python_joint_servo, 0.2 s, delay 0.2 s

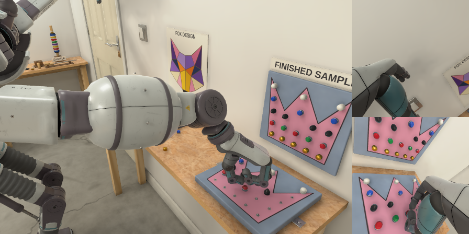R joints 134 92 -117 93 59 -52 53, 629 -776 880, -1 -1 -100, 78 -63 0, 0, tips 24 45 133, 27 69 136, 9 54 93. L joints 149 46 -72 133 73 -102 80, 561 94 1345, 36 3 -93, -93 1 -36, 119, tips 22 14 152, 30 -130 154, 6 -130 154. Torso joints 409. Base. Camera 249 -1147 1346, 39 80 -46, 89 -45 -3
right.servo_j([2.336, 1.607, -2.038, 1.624, 1.024, -0.912, 0.931])
right.gripper.move(0.000)
right.move_thumb(0.024, 0.045, 0.133)
right.move_index(0.027, 0.069, 0.136)
right.move_middle(0.009, 0.054, 0.093)
left.servo_j([2.594, 0.810, -1.255, 2.318, 1.275, -1.778, 1.401])
left.gripper.move(0.119)
left.move_thumb(0.022, 0.014, 0.152)
left.move_index(0.030, -0.130, 0.154)
left.move_middle(0.006, -0.130, 0.154)
torso.move(0.409)
base.move(0.000, 0.000, 0.000)

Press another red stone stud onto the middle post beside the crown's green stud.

right.servo_j([2.326, 1.604, -2.042, 1.621, 1.020, -0.901, 0.940])
right.move_thumb(0.024, 0.051, 0.133)
right.move_index(0.028, 0.066, 0.135)
